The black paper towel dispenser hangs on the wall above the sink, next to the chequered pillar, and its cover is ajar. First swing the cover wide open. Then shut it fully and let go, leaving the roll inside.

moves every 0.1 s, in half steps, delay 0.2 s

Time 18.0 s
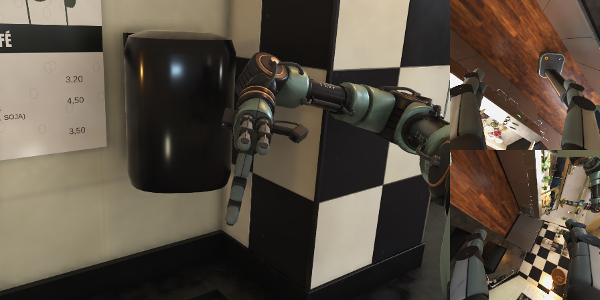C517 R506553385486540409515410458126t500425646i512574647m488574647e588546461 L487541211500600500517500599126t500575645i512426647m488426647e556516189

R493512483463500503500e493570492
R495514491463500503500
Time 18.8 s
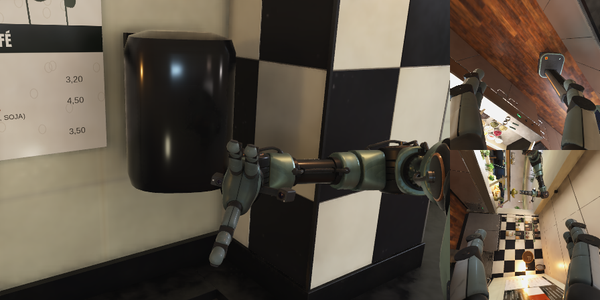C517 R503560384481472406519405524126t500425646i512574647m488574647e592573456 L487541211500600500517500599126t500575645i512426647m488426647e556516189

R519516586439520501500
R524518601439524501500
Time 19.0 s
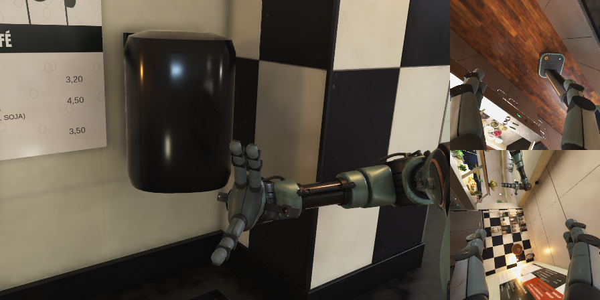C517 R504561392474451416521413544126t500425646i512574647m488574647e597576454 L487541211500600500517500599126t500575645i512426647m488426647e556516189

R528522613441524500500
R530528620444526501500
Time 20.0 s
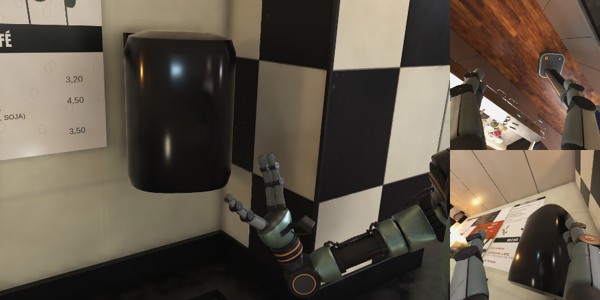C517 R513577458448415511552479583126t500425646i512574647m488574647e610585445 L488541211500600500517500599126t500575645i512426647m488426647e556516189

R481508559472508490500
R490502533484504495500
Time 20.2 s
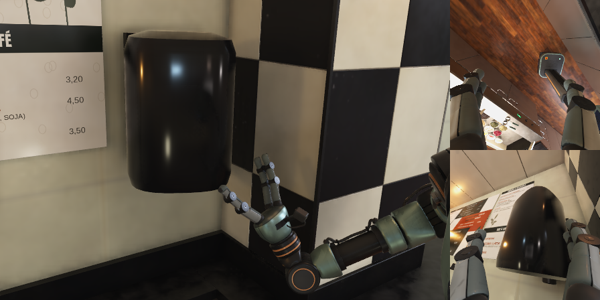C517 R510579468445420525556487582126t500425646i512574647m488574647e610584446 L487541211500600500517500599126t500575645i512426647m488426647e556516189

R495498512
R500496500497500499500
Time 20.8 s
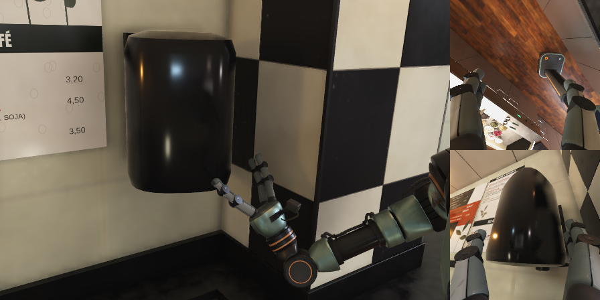C517 R508580472443424532557492582126t500425646i512574647m488574647e609582448 L487541211500600500517500599126t500575645i512426647m488426647e556516189

hold
R504496499
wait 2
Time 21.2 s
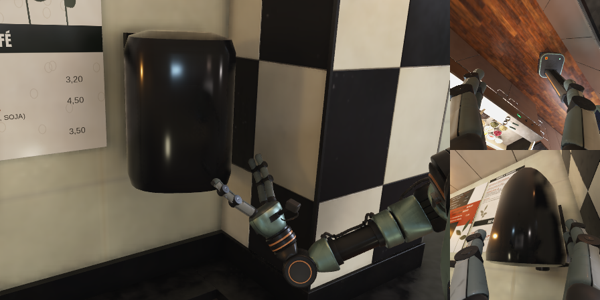C517 R509580472443424532557492582126t500425646i512574647m488574647e609581448 L487541211500600500517500599126t500575645i512426647m488426647e556516189

R499496503
R485486513
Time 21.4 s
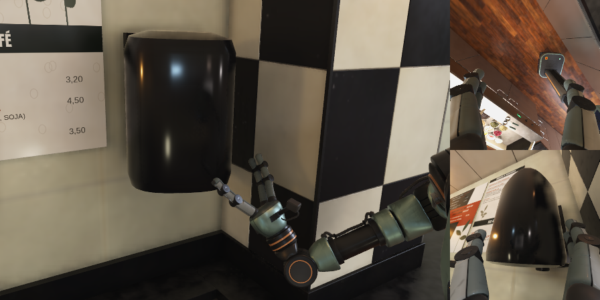C517 R509579472443424532557492582126t500425646i512574647m488574647e609581448 L487541211500600500517500599126t500575645i512426647m488426647e556516189

R471478522499502503500
R464474526496502501500
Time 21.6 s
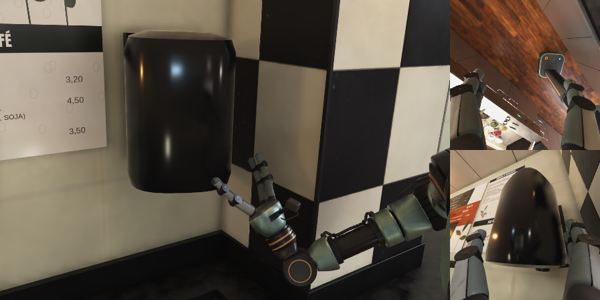C517 R506578474443424532557492582126t500425646i512574647m488574647e608581448 L488541211500600500517500599126t500575645i512426647m488426647e556516189

R464474526496502501500
R471478522
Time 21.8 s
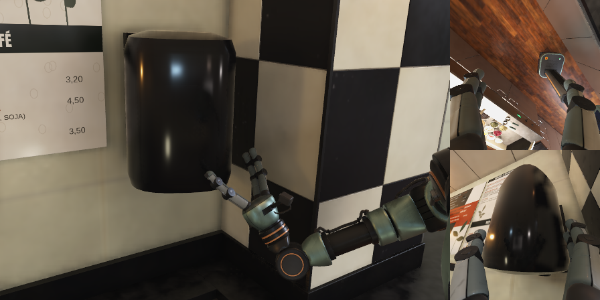C517 R503576476444424533558493581126t500425646i512574647m488574647e606583448 L487541211500600500517500599126t500575645i512426647m488426647e556516189

R481486512
R485490499499504498500
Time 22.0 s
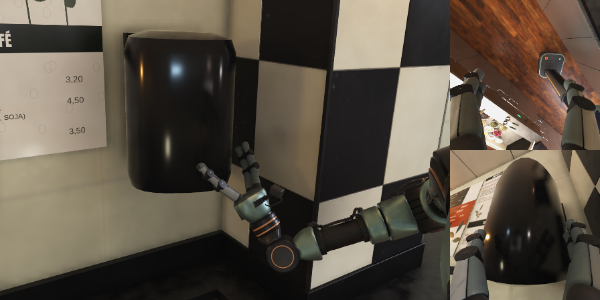C517 R499573479445424534558494581126t500425646i512574647m488574647e603585448 L487541211500600500517500599126t500575645i512426647m488426647e556516189

R485492486499510498500
R477494468500518500500
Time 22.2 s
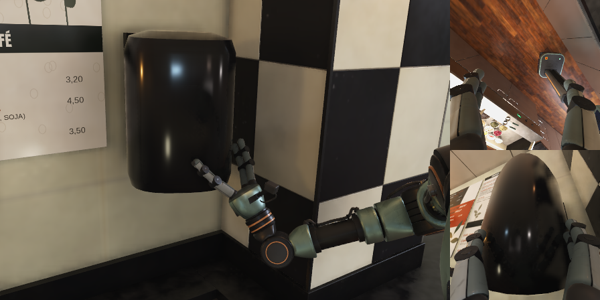C517 R497572479445424535559494580126t500425646i512574647m488574647e602586448 L487541211500600500517500599126t500575645i512426647m488426647e556516189

R467496450501526497500
R454496437501534496500
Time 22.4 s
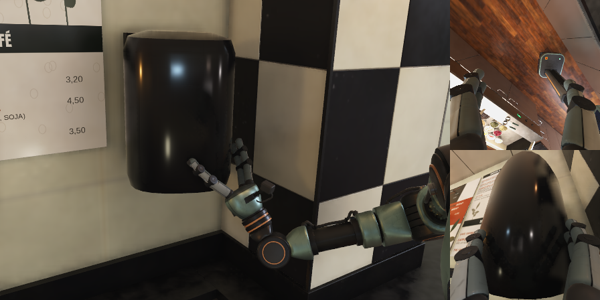C517 R495572476447424538564494576126t500425645i512574647m488575646e601592444 L488540211500600500517500599126t500575645i512426647m488426647e556516189

R443496432501538496500m500498501
R432496432500542494500
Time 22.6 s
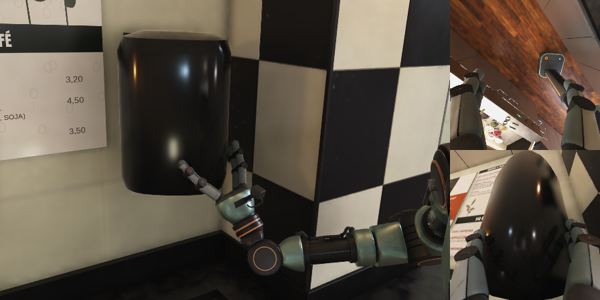C517 R490572470451425545573493568126t500425645i512574647m488575646e597604435 L488540211500600500517500599126t500575645i512426647m488426647e556516189

R424494434501544491500m500497501
R416494441499544492500
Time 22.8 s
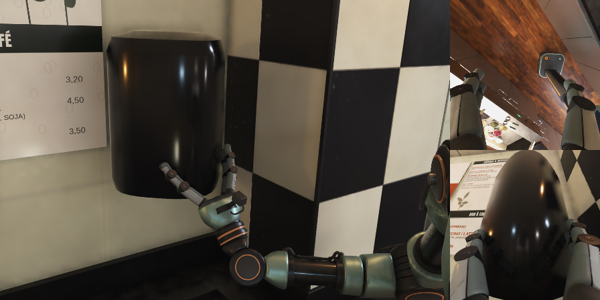C517 R483572462458426553583492555126t500424645i512574647m488576646e586615422 L488541211500600500517500599126t500575645i512426647m488426647e556516189

R415496450498542492500
R411496459498542492500t500501501m500496502
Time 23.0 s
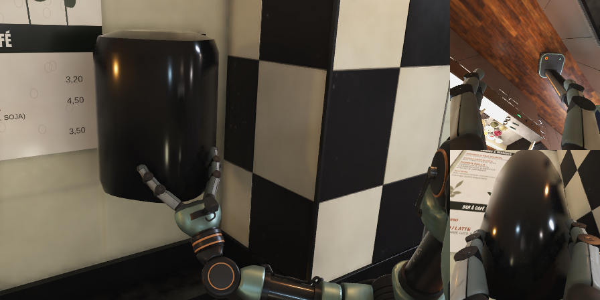C517 R474571455466427559591490540126t500424645i512574647m488576646e572621408 L487541210500600500517500599126t500575645i512426647m488426647e556516189

R410496468496542493500
R419498478496536495500m500495502
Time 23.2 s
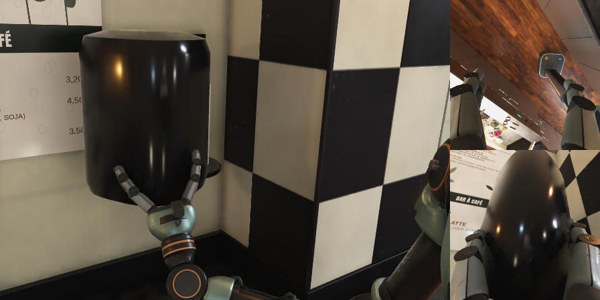C517 R464571450474429565596488524126t500424645i512574647m488576646e556621397 L487541210500600500517500599126t500575645i512426647m488426647e556516189

R429498487496532495500t500502500
R444498495497526497500
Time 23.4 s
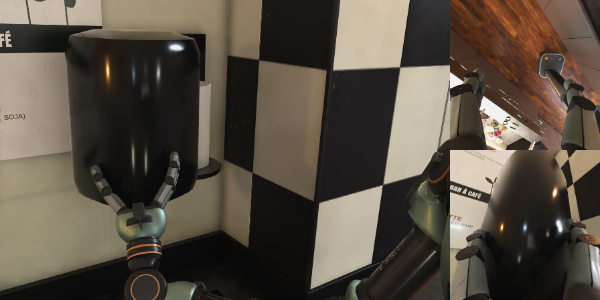C517 R454570447483430569599486510126t500424646i512574647m488575646e542616392 L487541210500600500517500599126t500575645i512426647m488426647e556516189

R460496498497518499500
R475496502497512499500
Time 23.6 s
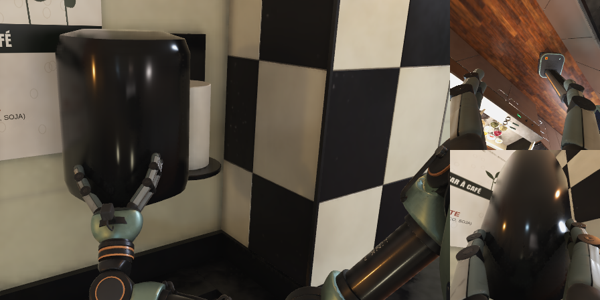C517 R447570446490431572599485499126t500425645i512574647m488574646e532609390 L487541210500600500517500599126t500575645i512426647m488426647e556516189

R486498502497506499500
R495498504499502498500m500496502
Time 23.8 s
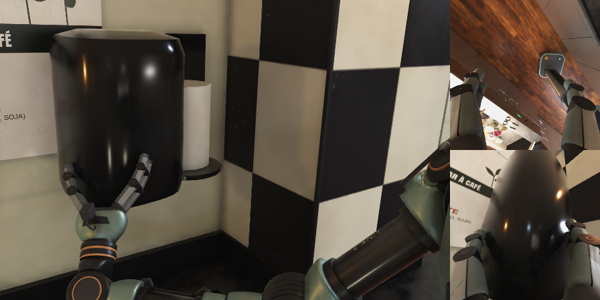C517 R444570446494431572599485494126t500425645i512574647m488574646e526604390 L487541210500600500517500599126t500575645i512426647m488426647e556517189

hold
Rt500502501
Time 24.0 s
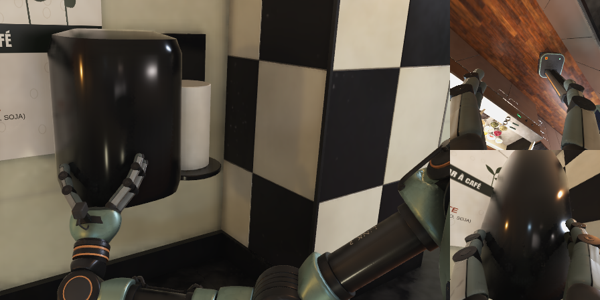C517 R443570446495431573599485493126t500425645i512574647m488574646e525602390 L487541210500600500517500599126t500575645i512426647m488426647e556517189

hold
R506500504m500495501
R518500505500494500500
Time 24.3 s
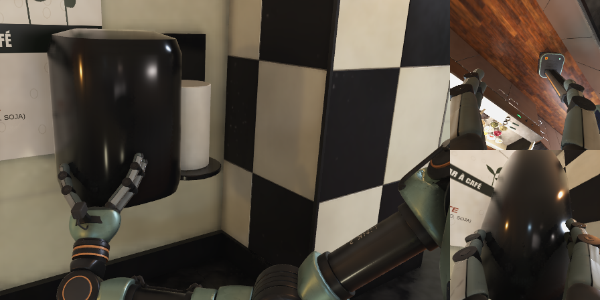C517 R443570446494431573598484493126t500425645i512574647m488575647e525603390 L487541210500600500517500599126t500575645i512426647m488426647e556517189

R533500504500486500500
R553502508501478502500
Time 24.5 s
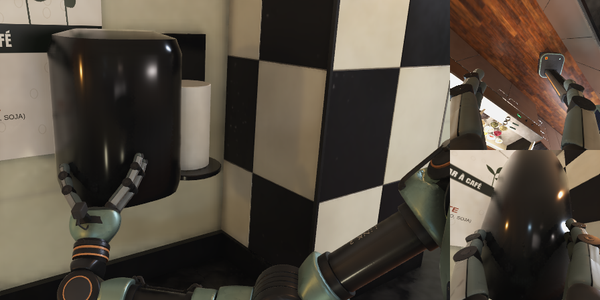C517 R444570446494431573599484493126t500425645i512574647m488574647e527604390 L487541210500600500517500599126t500575645i512426647m488426647e556516189

R571502513503470503500m500496502
R584502519504464505500
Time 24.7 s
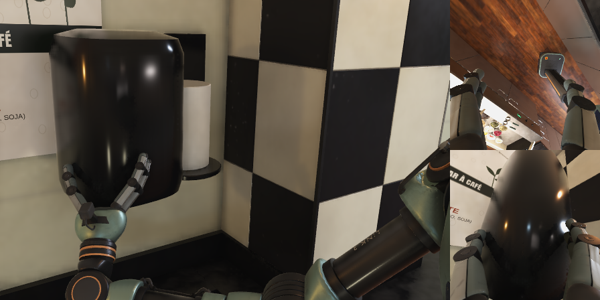C517 R447570446489431572599484500126t500425645i512574647m488573646e535611390 L487541210500600500517500599126t500575645i512426647m488426647e556516189

R591504528504460505500
R591504536504460507500t500501501
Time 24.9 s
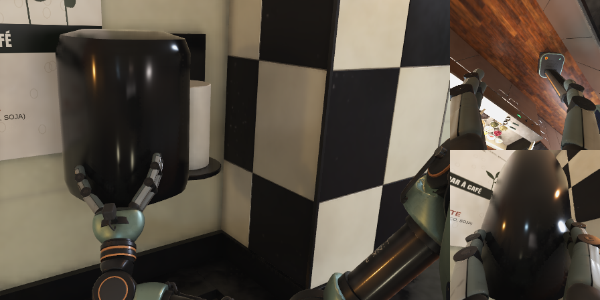C517 R455571447482430569598485512126t500425645i512574647m488573647e548618393 L487541210500600500517500599126t500575645i512426647m488426647e556517189

R589504543504460507500
R584502551504460507500m500498501
